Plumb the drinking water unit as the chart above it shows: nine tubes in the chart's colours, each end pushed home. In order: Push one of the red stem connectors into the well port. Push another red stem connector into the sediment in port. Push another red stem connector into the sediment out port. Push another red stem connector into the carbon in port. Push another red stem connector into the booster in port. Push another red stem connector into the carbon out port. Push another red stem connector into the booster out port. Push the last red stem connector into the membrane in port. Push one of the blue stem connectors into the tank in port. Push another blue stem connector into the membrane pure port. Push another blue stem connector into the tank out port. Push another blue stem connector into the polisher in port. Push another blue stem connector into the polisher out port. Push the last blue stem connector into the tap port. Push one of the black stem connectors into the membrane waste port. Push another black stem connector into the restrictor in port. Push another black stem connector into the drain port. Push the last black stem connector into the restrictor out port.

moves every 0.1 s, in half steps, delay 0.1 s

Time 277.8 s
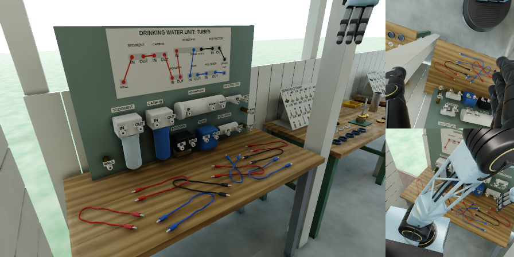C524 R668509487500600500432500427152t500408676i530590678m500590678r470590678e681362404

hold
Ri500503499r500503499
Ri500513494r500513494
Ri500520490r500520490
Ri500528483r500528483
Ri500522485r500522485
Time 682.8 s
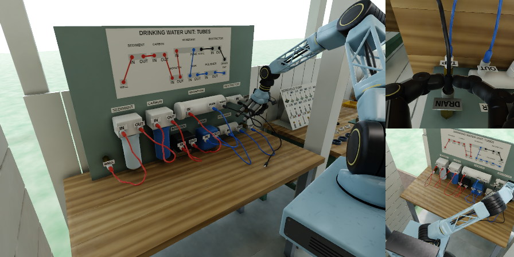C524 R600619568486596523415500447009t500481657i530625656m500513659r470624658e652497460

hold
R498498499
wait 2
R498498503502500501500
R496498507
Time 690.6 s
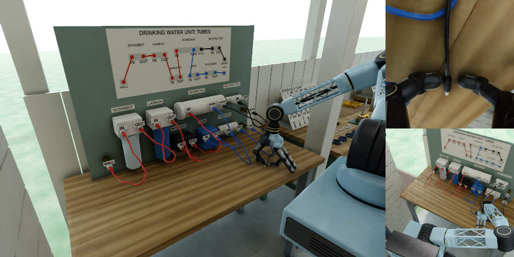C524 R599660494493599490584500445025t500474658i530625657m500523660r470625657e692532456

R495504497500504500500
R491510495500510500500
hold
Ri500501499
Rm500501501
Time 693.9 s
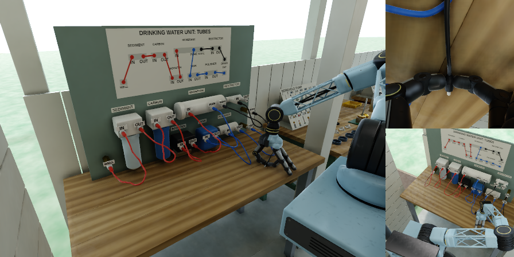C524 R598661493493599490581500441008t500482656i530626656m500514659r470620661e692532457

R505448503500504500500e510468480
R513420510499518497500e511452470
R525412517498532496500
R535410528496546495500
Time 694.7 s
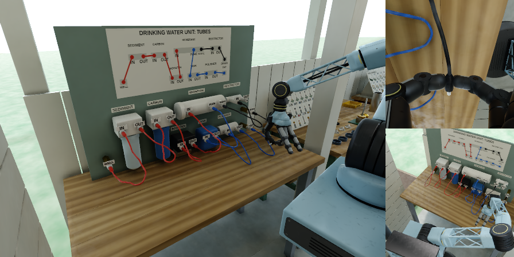C524 R609630504493599488538491408008t500482656i530624657m500514659r470620661e693511444

R522418565485566498500
R511418570484566500500
R507420574483564501500
R498422576484564504500e474494517
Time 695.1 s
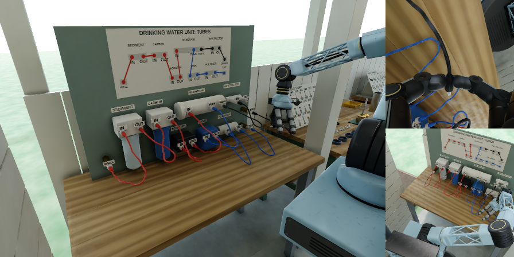C524 R612615516488598482498482402008t500482656i530624657m500514659r470620661e690506444

R488428577487566506500e475498518
R478440575490566505500
R466450571492566505500
R453466565496568502500
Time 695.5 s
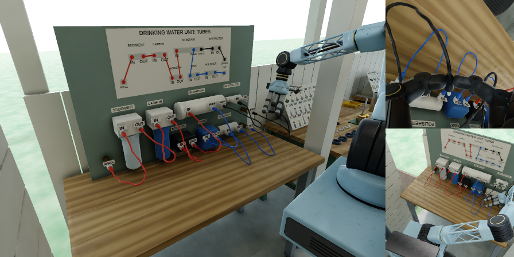C524 R608600533474595482451472418008t500482656i530624657m500514659r470620661e682504448

R447476561501566503500
R439486561502560501500
R442490561502552501500
R450494556502534501500e460502527
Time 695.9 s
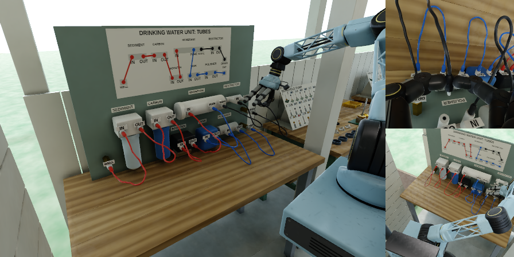C524 R598596544469595493423470443008t500482656i530624657m500514659r470620661e675500451

R462498547502518501500e472514527
R478502529
R491502511
hold
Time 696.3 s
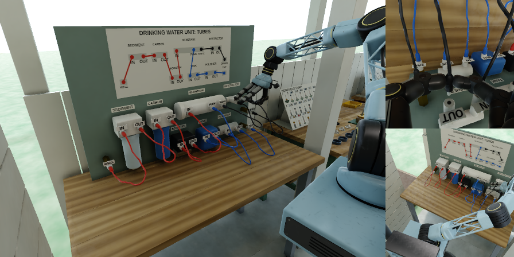C524 R591596552468595497417470453008t500482656i530624657m500514659r470620661e667502456

hold
hold
hold
R494500510
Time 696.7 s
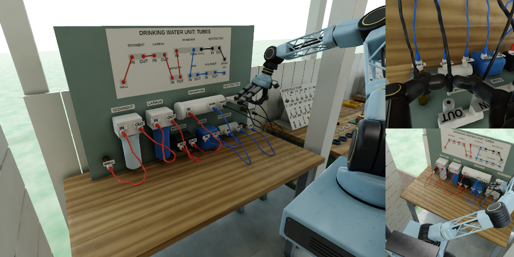C524 R591596552468595497417470453008t500482656i530624657m500514659r470620661e668502456

R487500522501498498500
R484500526
R489498519
R494498513
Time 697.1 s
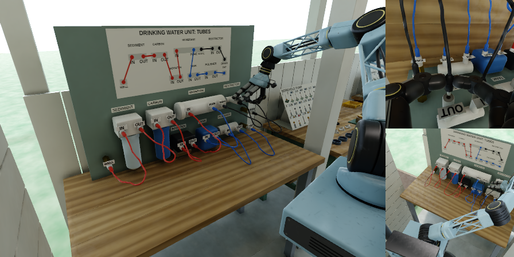C524 R589596556468595497417471452008t500482656i530624657m500514659r470620661e665503459

R494500513
hold
R496500502
hold
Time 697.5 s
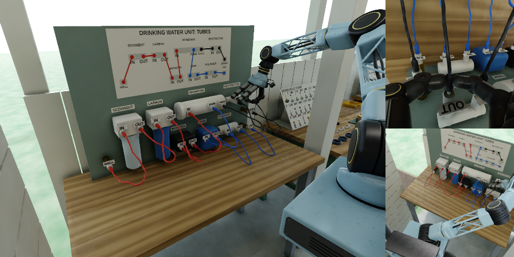C524 R588596558468595497417471452008t500482656i530624657m500514659r470620661e663505460

hold
R495500504
R494498510
R492498514
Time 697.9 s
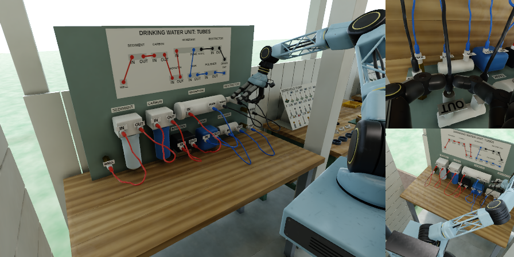C524 R588596558468595497417471452008t500482656i530624657m500514659r470620661e663505461

R489500514
R490500513
R489498514500500500500
R489500514
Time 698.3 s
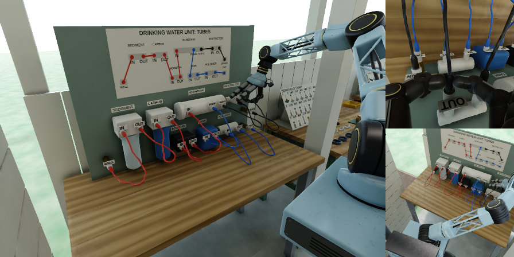C524 R587595560469595497417471452008t500483656i530624657m500514659r470620661e661506462

hold
hold
R496498507
hold
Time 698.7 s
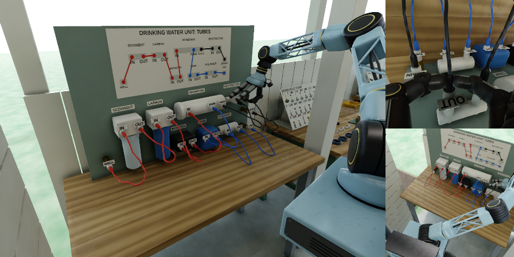C524 R586596561469595497417471452008t500483656i530624657m500514659r470620661e660507463

R497498505
R501498498
R500498496
R500498496
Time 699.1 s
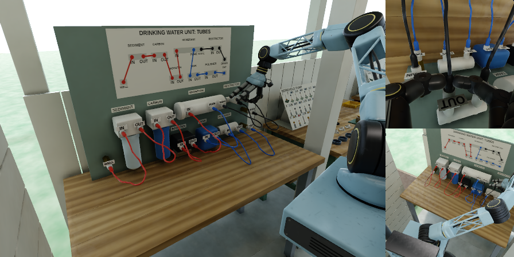C524 R586596561468595497417471452008t500482656i530624657m500514659r470620661e661506462

R502498497
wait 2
Rt500508496i500501499m500486493
Rt500501500i500501500m500498500
R502500497t500499500m500499500
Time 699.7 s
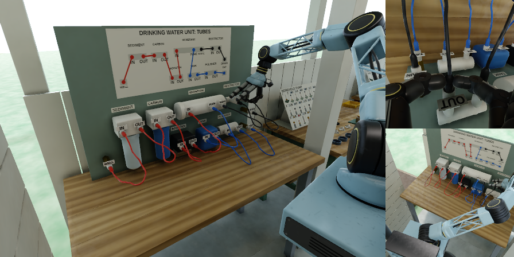C524 R586595561469595497417471452010t500482657i530624658m500515660r470620661e661506462

Rm500500499
Rt500499499m500500499
Rt500499499m500500499
Rt500496499m500503499
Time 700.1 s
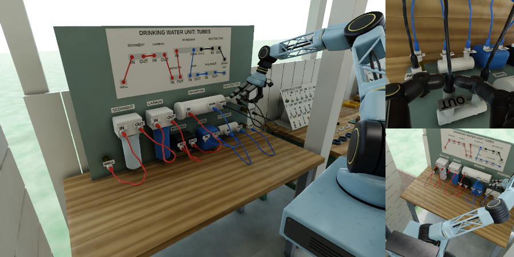C524 R587596561469595497417471452013t500480657i530625657m500516660r470620661e661506462

R498500499t500492501m500507500r500502498
Rt500494501m500508500r500503497
Rt500497501m500505500r500504497
hold
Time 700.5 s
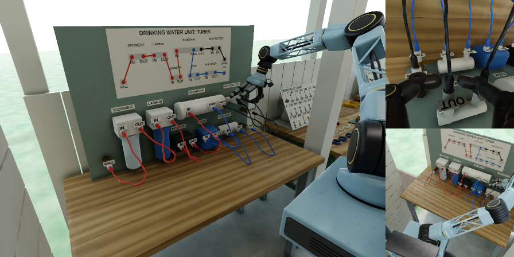C524 R587596560469595497417471452025t500474657i530625657m500523660r470622659e661506462

Rm500500501r500502498
hold
hold
R521484492t500500501m500499500
R544468482
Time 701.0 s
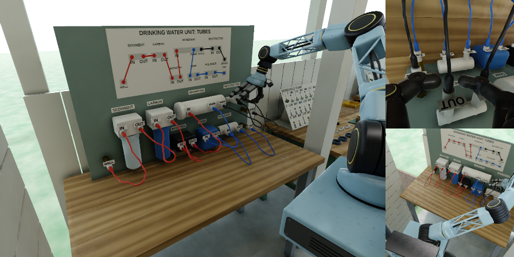C524 R587596560469595497417471452026t500474657i530625657m500524660r470624657e661505462

R565454467500502500500
R569454455501506498500e552456441
R570458439505510496500
R569460425508514495500
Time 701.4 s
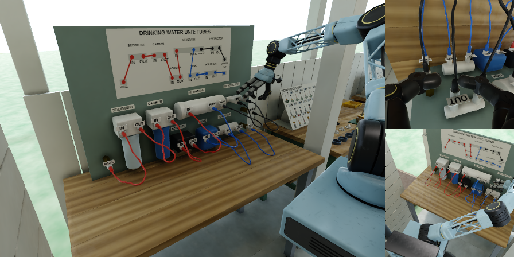C524 R597588555469595498416472453026t500474658i530625657m500523660r470624657e668499454

R568460415508516495500
R568462415508516495500
R568464422508516495500
R563466426507514497500e519442399
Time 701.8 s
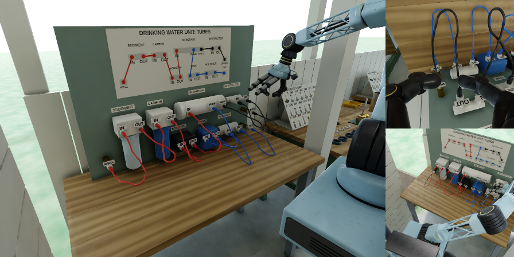C524 R612580539473596508411478461026t500474658i530625657m500523660r470624657e676482433

R552470441
R542476458
R524486480498500499500
R510494492
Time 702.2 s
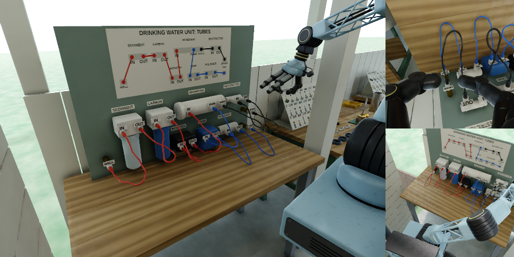C524 R623574526475596513408480466026t500474658i530625657m500523660r470624657e680472414

hold
hold
hold
hold
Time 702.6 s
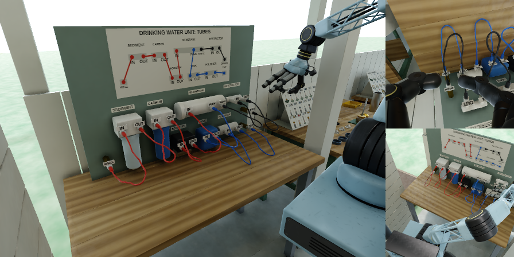C524 R624574526475596512408481466026t500474658i530625657m500523660r470624657e680472414

hold
hold
R498500499
hold
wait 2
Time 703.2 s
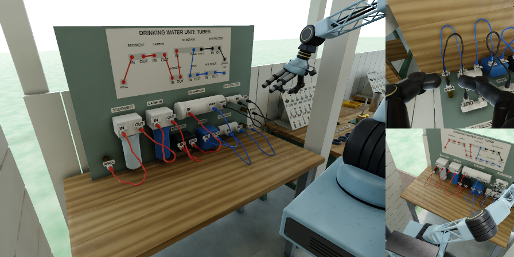C524 R624574526475596512408481466026t500474658i530625657m500523660r470624657e680472414

hold
hold
hold
hold
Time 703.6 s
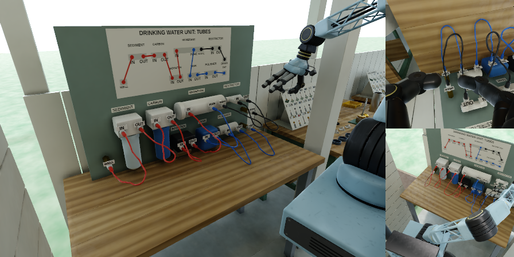C524 R624574526475596512408481466026t500474658i530625657m500523660r470624657e680472414

hold
hold
hold
hold
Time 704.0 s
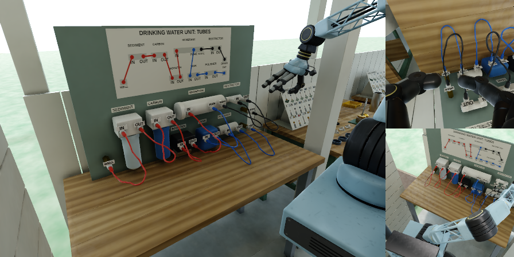C524 R624574526475596512408481466026t500474658i530625657m500523660r470624657e680472414

done
